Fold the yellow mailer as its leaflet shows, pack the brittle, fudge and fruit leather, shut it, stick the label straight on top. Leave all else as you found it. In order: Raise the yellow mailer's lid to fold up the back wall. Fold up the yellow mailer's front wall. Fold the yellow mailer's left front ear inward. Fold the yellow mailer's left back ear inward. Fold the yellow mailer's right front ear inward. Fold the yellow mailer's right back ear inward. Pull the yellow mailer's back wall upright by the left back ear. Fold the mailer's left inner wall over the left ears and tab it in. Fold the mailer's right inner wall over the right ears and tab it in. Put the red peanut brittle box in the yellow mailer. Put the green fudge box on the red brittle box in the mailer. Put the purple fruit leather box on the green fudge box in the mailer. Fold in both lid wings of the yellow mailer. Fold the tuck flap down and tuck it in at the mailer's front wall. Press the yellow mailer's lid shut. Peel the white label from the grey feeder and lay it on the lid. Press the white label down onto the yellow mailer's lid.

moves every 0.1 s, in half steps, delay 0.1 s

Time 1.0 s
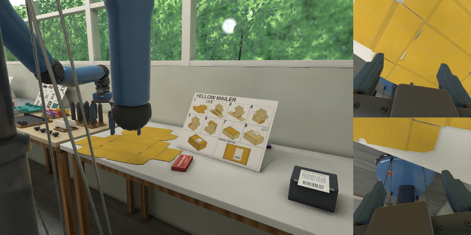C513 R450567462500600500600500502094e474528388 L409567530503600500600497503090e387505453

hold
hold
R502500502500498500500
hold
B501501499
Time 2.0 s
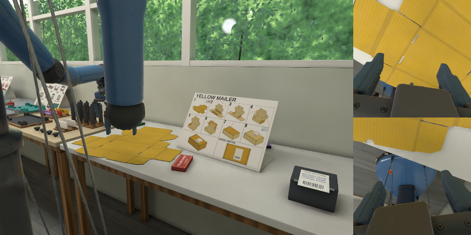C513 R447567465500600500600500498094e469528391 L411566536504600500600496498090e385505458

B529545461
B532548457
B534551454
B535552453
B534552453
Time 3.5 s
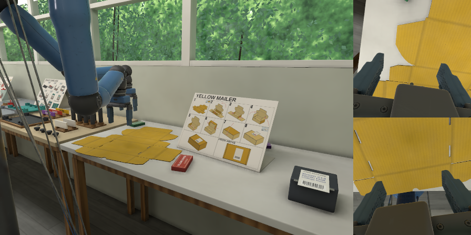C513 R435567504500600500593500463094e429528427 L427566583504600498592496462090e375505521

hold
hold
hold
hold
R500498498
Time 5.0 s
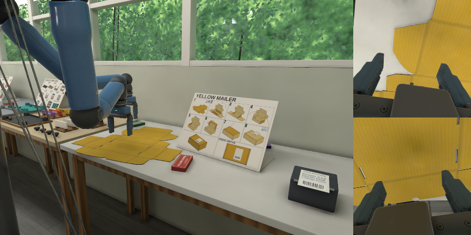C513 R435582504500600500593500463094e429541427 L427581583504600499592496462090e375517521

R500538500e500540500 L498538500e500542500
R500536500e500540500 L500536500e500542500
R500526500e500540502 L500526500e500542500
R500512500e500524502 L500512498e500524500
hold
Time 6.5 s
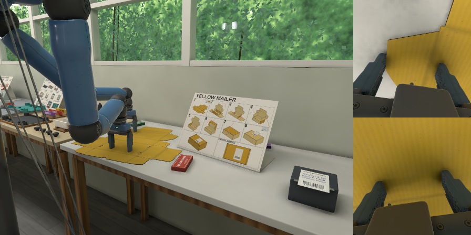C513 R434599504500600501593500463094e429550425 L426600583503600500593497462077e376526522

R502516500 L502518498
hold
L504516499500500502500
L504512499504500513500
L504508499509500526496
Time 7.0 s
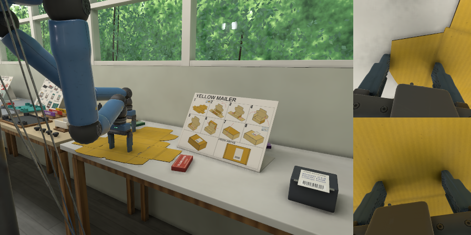C513 R434599504500600500593500463094e429551425 L426600583502600500593498462070e376526522

L505504497518500536500
L507500495525498541500
R502516500 L507498493533496543500
L507498493534496535514
L505502495509496506500
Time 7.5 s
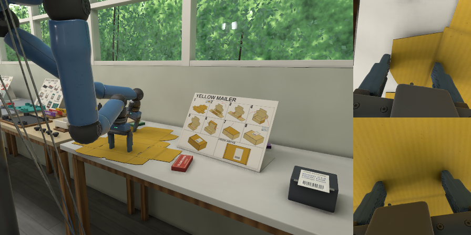C513 R434599504500600500593500462094e429551425 L427595582469593522587537467069e387520520

L500502498482498474507
L495504503472500462500
L493502507473500460500
L493500507473500458500
L493502507476502463500
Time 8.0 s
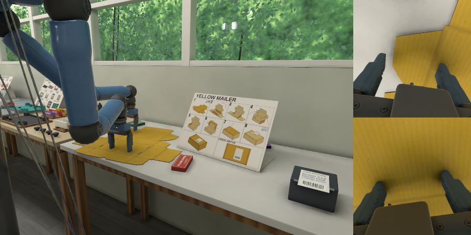C513 R434599503500600500593500462094e429551425 L426595582494600506593508463082e379527519

L497502506486502477500
hold
L502502502498500500500
hold
hold
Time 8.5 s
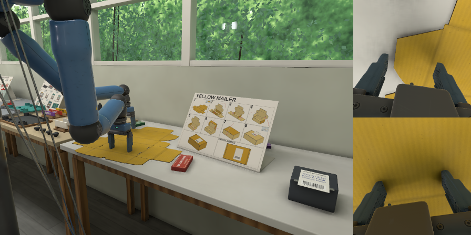C513 R434599503500600500593500462094e429551425 L425595583508600497592491462076e373529521

hold
hold
hold
L501504504
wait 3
L499518504500502500484
L499532504
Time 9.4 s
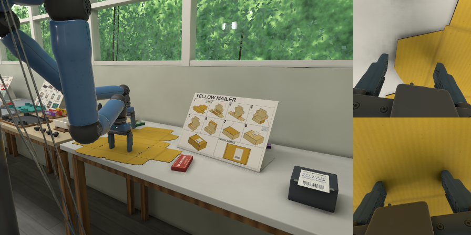C513 R434599503500600500593500462094e429551425 L425595583508600497592491462076e373528522

L506524501500502500500
L513504498
L515490497
L515474497498500498500
L524458492494500489500
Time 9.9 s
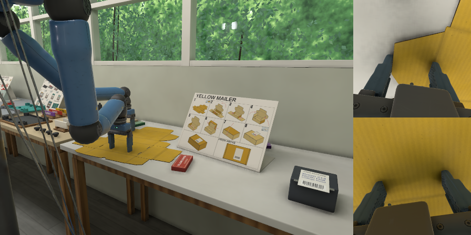C513 R434599504500600500593500462094e429551425 L426598583508600497592492461061e374527522

L533452486490500480500
L540458483487500473500
L538472483487500471460
L507496497487500471460
L475514512489500473460
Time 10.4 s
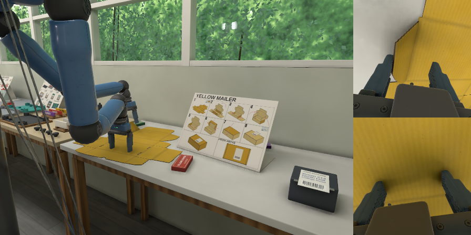C513 R434599504500600500592500462094e429551425 L434587580526596489588472462061e372529522

L475516512493500484500
L493506507497500495465
L504500503
L504500501500500500479
hold
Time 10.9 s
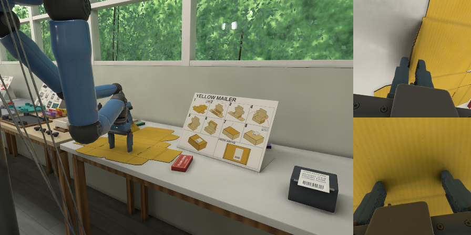C513 R434599504500600500592500462094e429551425 L430589582538591484584459464015e367530523

hold
hold
hold
hold
R500506498
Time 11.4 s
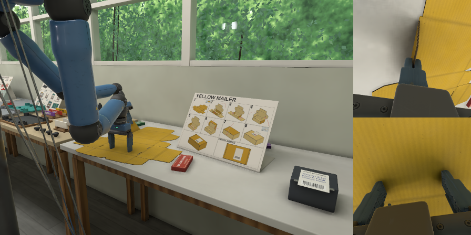C513 R434599504500600500592500462094e429551425 L430588581539591484583458464002e367531523

R498496498 L495506503
R486494497500496500500 L477506502501496504500
R474498497500494500500 L460506499
R478510498 L468506496
R492518499
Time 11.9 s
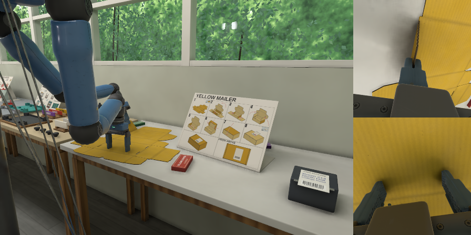C513 R431599503500600500593500464094e429551424 L425588581539591485584458465002e364533521

R500516500 L496506497499500504500
hold
hold
R502514502513504494500 L498490498509500494500
R504512503528506489500 L497470495521502484500
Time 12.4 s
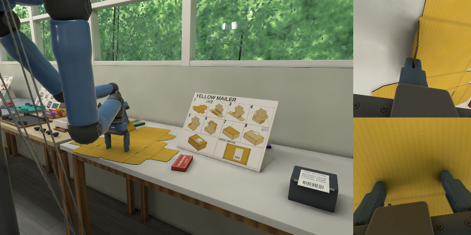C513 R431599503501600501593500464094e428551424 L425588581540591486584458465002e363533520

R504512503537506485500 L492454488531504475500
R504512501542504483500 L485448481534504468500
R503512496542502481500 L478448474536508462500
R501512494542502481500 L476448467535512456500
R501514494540504483500 L473452460535518454500
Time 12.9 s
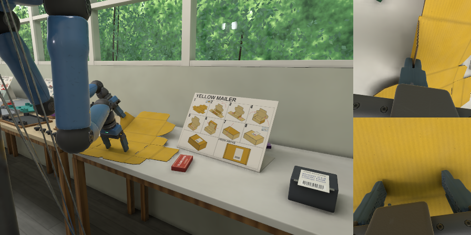C513 R431598504515591538593500463094e429550404 L421574576565575511568449447002e351545501

R501514494540504483500 L472456456535522454500
R501514492537504485500 L470464452535528456500
R501514492531502485500 L469470449534534458500
R501516494518502493500 L469478449535540464500
L471484448536546472500
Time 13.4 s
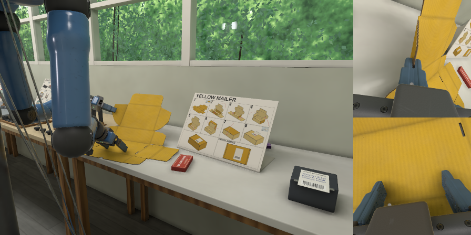C513 R430597503527568568593500463094e436546387 L412563564593535513529453417002e339551480

L473488446540548483500
R505516497496502501500 L473492446542548492500
L473498446547548499500
L476502445550544505500
L476506445555538510500
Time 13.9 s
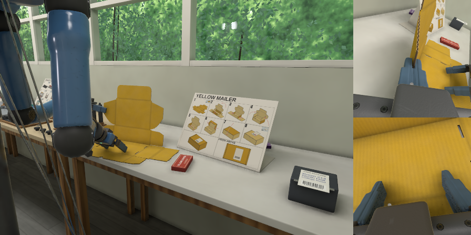C513 R430597502528567569593500462094e437546387 L403560548595523482482496402002e338551479

L478510445557534511500
L479516447555532512500
L483520450552530514500
L486522455550530515500
L490526457548528515500
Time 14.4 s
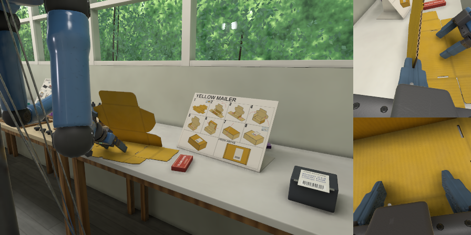C513 R430597502528567569593500462094e437546387 L397563535587541473457538418002e337551473

L491530460548526517500
L493536462549524519500
L494538466551520520500
L497538473547512519500
L501530484528504515500
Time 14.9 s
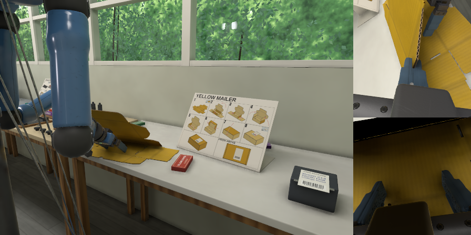C513 R430597502528567569593500462094e437546387 L394570524576561477436564458003e335550462

hold
R506516501 L508516503
hold
hold
hold
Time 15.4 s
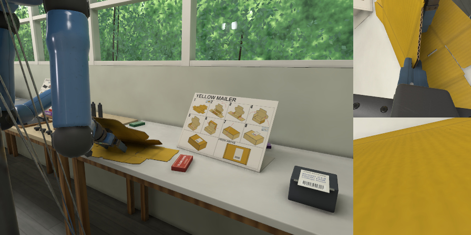C513 R430597502528567569593500462094e437546387 L393571522574564481434566465003e334550457

hold
hold
hold
hold
hold
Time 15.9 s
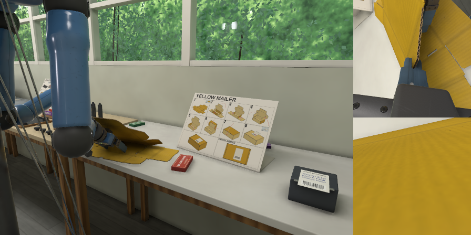C513 R430597502528567569593500462094e437546387 L393571522574564481434566465003e334550457

hold
hold
hold
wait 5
L509510508494492509500
L513494527468486506500
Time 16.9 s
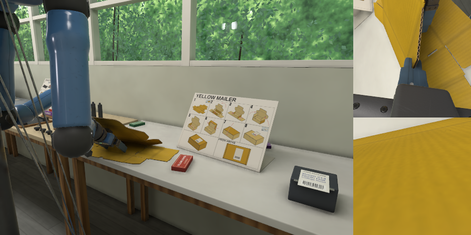C513 R430597502528567569593500462094e437546387 L393571522574564480434566464003e334550457

L520474546442478504500
L524468559434472504500
L525472562434468504500
L523482551447472502500
L521490540461478503500
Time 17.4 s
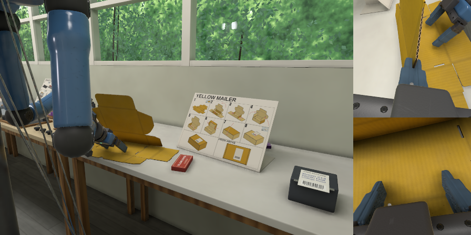C513 R430597502528567569593500462094e437546387 L398563536580550467447532422002e338551479

L520492536465480504500
L522494537463480503524
L526494546455474504500
L531496554448470509540
L530500556449474513540
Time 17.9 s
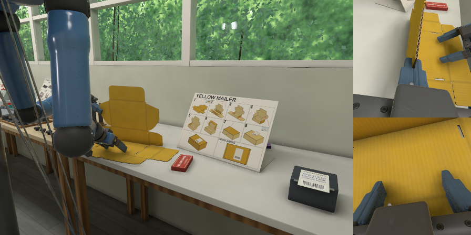C513 R430597502528567569593500462094e437546387 L402561546584543467463501407010e339550486

R507514495494498501466 L521502553460478517540
R521500486479486494500 L482494541482484521540
R537486478464474483460 L443486524504490523540
R537480487461466481464 L439504491528498525533
R529480499462462483500 L455532459545504531500
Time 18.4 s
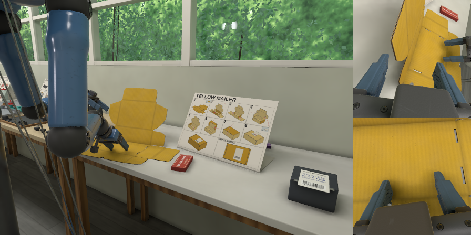C513 R436595500524578558597485481057e432546386 L396561555578556474481483403089e340549493

R525488509464458483500 L467546445553510532500
R521496520466456484500 L474550440555514533500
R518500526466456486500 L479552435550516536500
R515502527466456488500 L484552430544514539500
R516502525467454490500 L496548422530510538500
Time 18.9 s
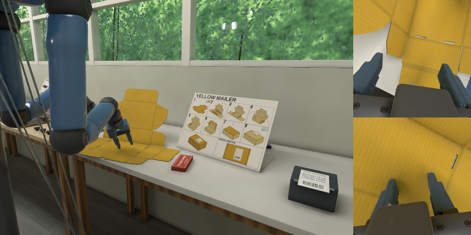C513 R441593504516590540593473524050e428550399 L389573539555583499470518406094e336551471

R516500525469452492500 L508542414516506535500
R516498525470452497500 L518538412506500534500
R518500526472452499500 L525536411500496531500
R517500528472450499500 L527534409498496530500
R516500525473450501500 L529534410497496530500
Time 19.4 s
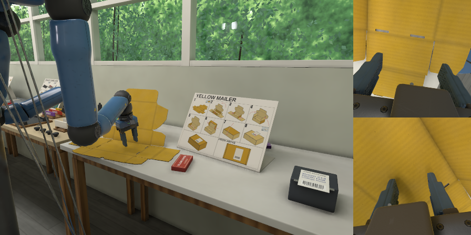C513 R445593511507598518569482570050e429551421 L393584515525597508461517409094e323549458

R516498525475450505500 L529534410497496528500
R516498523477452506500 L528532414497496526500
R509498516485470503500 L518520444499496518500
R503498505496490501500 L508506479
R500498500500498500500
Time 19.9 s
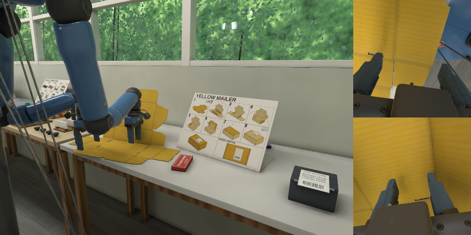C513 R449593517500600500538500592050e433548440 L400591496503600508462508408094e323550469

hold
hold
hold
hold
L502498498
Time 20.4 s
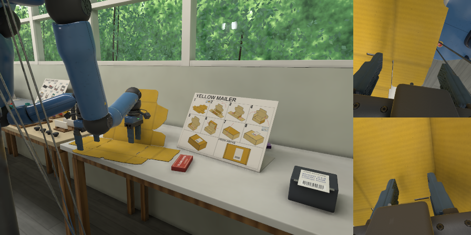C513 R449593517500600500538500593050e433548440 L400591496503600507462508408094e323550469

hold
hold
hold
R500502500
Re500492498 L500502500e498490500
Re499482496 Le496480499
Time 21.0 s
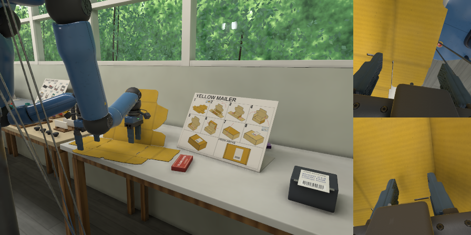C513 R449593517500600500538500593050e433548440 L400591495503600507462508408094e323550469

Re499474496 Le496472497
Re499470496 L498500500e494468497
Re499470496 Le496468497
Re499474496 Le498472500
R500498498e500480498 L500498500e498480500
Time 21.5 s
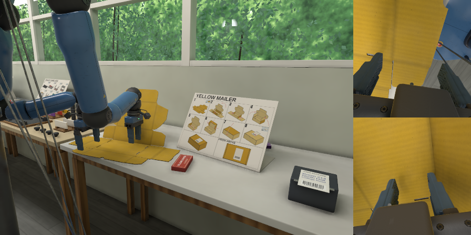C513 R449593517500600500538500593050e433541439 L400591495503600507462508408094e322543469

hold
R500500500
hold
hold
hold
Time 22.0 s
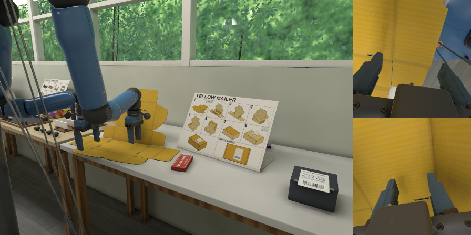C513 R449593517500600500538500593050e433538439 L400591495503600507462508408094e322540469

R503520496500498500500 L513522494498498500500
R507542495500496500500 L524540490498496502500
R505538495 L520528493
R502524498 L508510499
R500516500 L500512500
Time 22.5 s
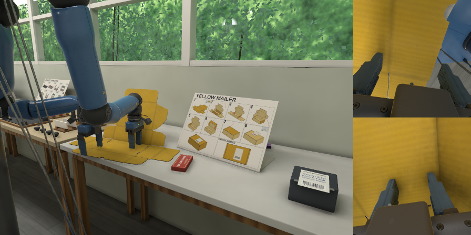C513 R450599516500600500536500593049e433538438 L404597494502600506464506407094e325540470

R500520500 L499520504
L506516513
L510504522
L509498518
L504494509
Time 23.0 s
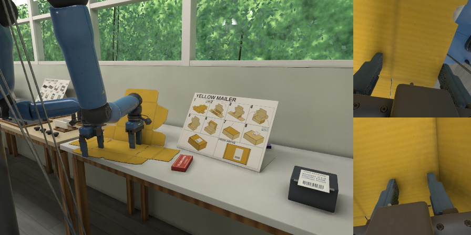C513 R450599516500600500536500593050e433538439 L404600496502600506464506407094e327541470

L505482507
L506472509
L508464514
L509456518
L512456523
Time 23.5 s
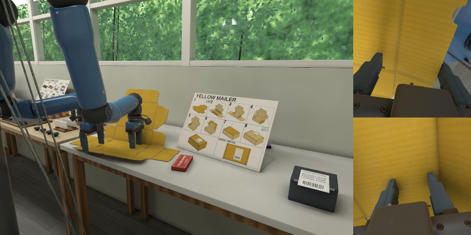C513 R450599517500600500537500593050e433538439 L405593498502600506463506407094e328541470

L510466520
L498494489
L485522461
L485522469
hold
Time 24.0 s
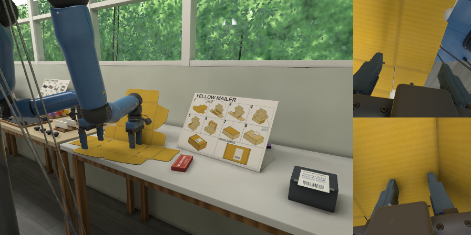C513 R450599517500600500537500593050e433538439 L404591495502600506463507407094e327541470

hold
hold
hold
L500522502500502500500
L498542502
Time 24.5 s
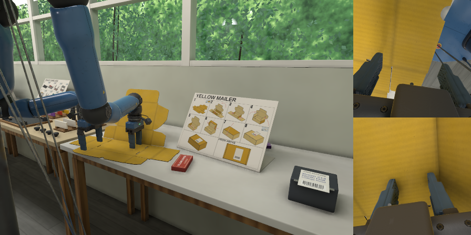C513 R450599517500600500537500593050e433538439 L404591495503600506463507407094e326541470

L500542502500502500500
L503530507
L507518516
L510506522
L509498518
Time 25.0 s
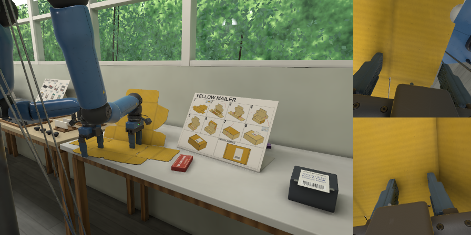C513 R450599517500600500537500593050e433538439 L404600497502600506462507408094e326541470

L506494509
L506482509
L506472509
L510464514
L511458518
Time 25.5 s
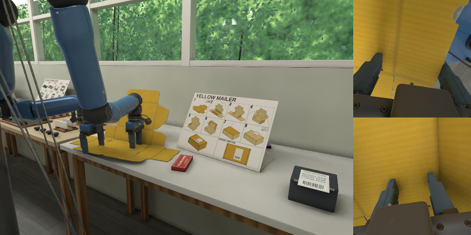C513 R450599517500600500537500593050e433538439 L404596498502600506462506408094e327541470

R499520494 L514456523
L514462521
L501490492
L488520463
L487520469
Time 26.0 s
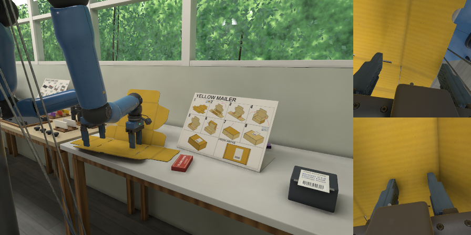C513 R450599517500600500537500593050e433538439 L404590497502600506462507408094e327541470

L496506489
hold
hold
L501532506
L502558509498502500500
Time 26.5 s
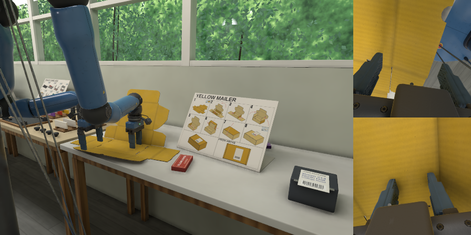C513 R450599517500600500537500593050e433538439 L404592496503600507462507408094e326541470

L504542513
L507508516
L507482516
L506468513
L510456520
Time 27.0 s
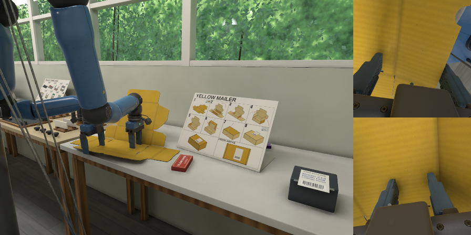C513 R450599517500600500537500593050e433538439 L404596499503600505461506408094e327541470

L515450529
L519452540
L522460545
L523472551502500500500
L527484554
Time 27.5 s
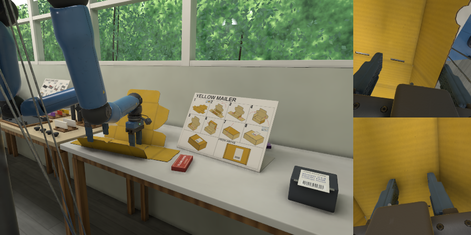C513 R450599517500600500537500593050e433538439 L408585508503600505461506408094e334541472

L526498558
L526508558
L525516553
L522520545
L516522535
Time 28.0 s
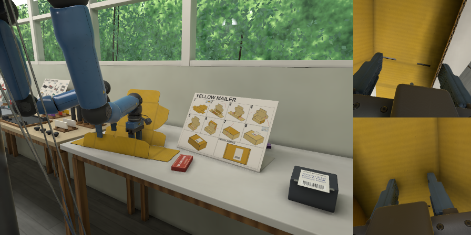C513 R450599517500600500537500593050e433538439 L414586523502600505461506408094e346541479

L513522527
L509520518
L508516514
L506512509
hold
